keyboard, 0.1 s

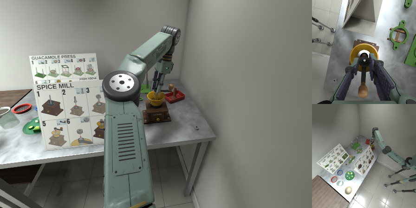R 8 348 609, -21 97 -8, -38 -1 93, 25. Base. Head -7 37. Camera 542, 0 60 80, 100 0 0

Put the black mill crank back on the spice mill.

> a1 x13
